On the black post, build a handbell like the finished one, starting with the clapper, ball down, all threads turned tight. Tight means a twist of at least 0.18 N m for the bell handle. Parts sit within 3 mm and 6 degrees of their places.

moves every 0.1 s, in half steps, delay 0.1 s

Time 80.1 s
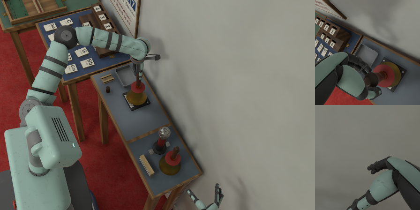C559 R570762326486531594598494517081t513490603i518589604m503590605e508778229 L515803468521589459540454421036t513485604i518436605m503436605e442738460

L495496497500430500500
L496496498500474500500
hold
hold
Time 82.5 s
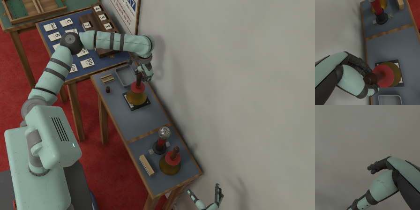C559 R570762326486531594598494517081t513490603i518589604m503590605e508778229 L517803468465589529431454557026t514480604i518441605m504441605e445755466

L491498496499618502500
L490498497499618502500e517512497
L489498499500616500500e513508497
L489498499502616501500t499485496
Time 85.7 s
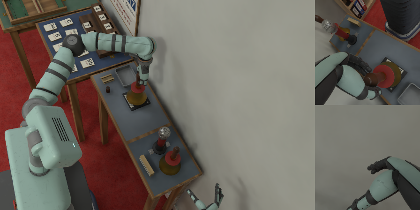C559 R570762326486531594598494517081t513490603i518589604m503590605e508778229 L517803467476589539453454575037t513486605i518436605m503436605e445754466

L502498505498386499500
L499498506500386500500
L498496508500386500500e492476494
L496496507500386500500
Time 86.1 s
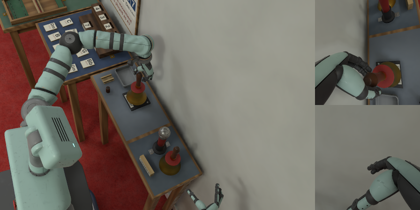C559 R570762326486531594598494517081t513490603i518589604m503590605e509778229 L517803468455589506412454512037t513486605i518436605m503436605e443750465

L496496504501386498500
L493496505501386498500
L493498505498386499500
L491498505498386499500e504472487
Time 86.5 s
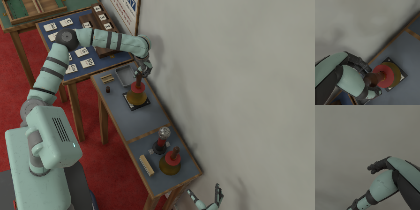C559 R570762326486531594598494517081t513490603i518589604m503590605e509778229 L516803468467589469434455440037t513486605i518436605m503436605e440746464

L490498502500386500500
L491496500500386500500
L490496497500386500500e512488490
L490496497500386500500
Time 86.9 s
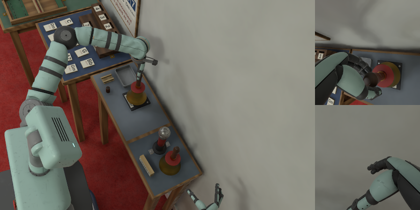C559 R570762326486531594598494517081t513490603i518589604m503590605e508778229 L516803468498589454494454411037t513486605i518436605m503436605e441741462

L490498497500384500500
L491498496499392502500
L496496496499434502500
hold
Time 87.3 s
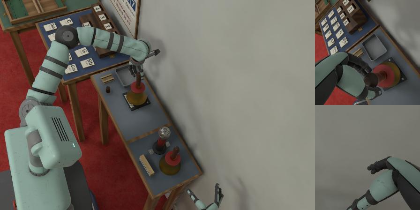C559 R570762326486531594598494517081t513490603i518589604m503590605e508778229 L515803468534589470567454441037t513486605i518436605m503436605e444736458

L497498501
hold
hold
hold
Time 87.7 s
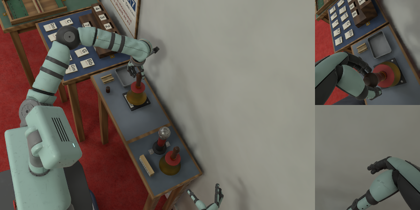C559 R570762326486531594598494517081t513490603i518589604m503590605e508778229 L515803468535589471569454444037t513486605i518436605m503436605e444736458

L498498499502504501500t500494500i499505500m500505500
L498498499502510501500
L498498499500520500500t500494500i500505500
L497498501500530500500t500497499i500501500m500499500
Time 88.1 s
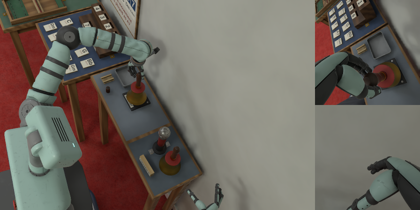C559 R570762326486531594598494517081t513490603i518589604m503590605e508778229 L516803468534589470567455441030t513482605i518439605m503440605e444736458

L498498504500548500500t500491498i500505499m500501500
L501496503500568500500t500485496i500509498m500503499
L504496502500590500500t500484496i500510498
L505498503498608499500t500484496i500511497m500505498
